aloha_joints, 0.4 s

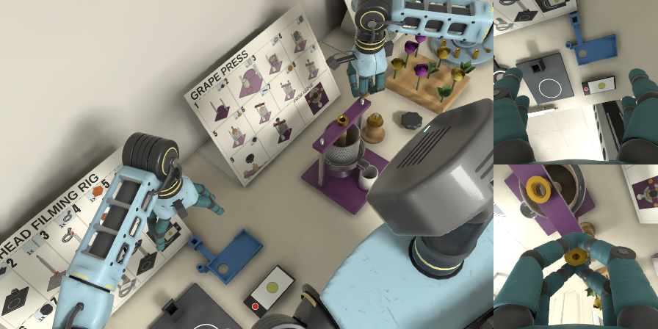R joints 108 55 -96 101 -78 97 -117, 472 -243 235, -1 0 -100, 96 -28 -1, 0, tips 20 -1 129, 19 5 132, -19 2 130, -19 -4 131. L joints 118 66 -100 118 -73 98 -38, 401 256 253, 0 0 -100, 0 -100 0, 112, tips 19 66 131, 19 -66 131, -19 -66 131, -19 66 131. Torso joints 654. Base. Camera -52 271 1014, 53 -20 -82, -51 -85 -13
[2.063, 1.152, -1.752, 2.060, -1.269, 1.715, -0.659, 1.00, 0.019, 0.066, 0.131, 0.019, -0.066, 0.131, -0.019, -0.066, 0.131, -0.019, 0.066, 0.131, 1.887, 0.957, -1.675, 1.770, -1.361, 1.690, -2.046, 0.00, 0.020, -0.001, 0.129, 0.019, 0.005, 0.132, -0.019, 0.002, 0.130, -0.019, -0.004, 0.131, 0.654, 0.000, 0.000, 0.000]

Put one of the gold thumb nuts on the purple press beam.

[2.062, 1.152, -1.752, 2.059, -1.269, 1.715, -0.660, 1.00, 0.019, 0.066, 0.131, 0.019, -0.066, 0.131, -0.019, -0.066, 0.131, -0.019, 0.066, 0.131, 1.877, 0.959, -1.676, 1.778, -1.372, 1.675, -2.058, 0.00, 0.018, 0.007, 0.125, 0.019, -0.013, 0.122, -0.019, -0.011, 0.123, -0.019, 0.012, 0.122, 0.654, 0.000, 0.000, 0.000]
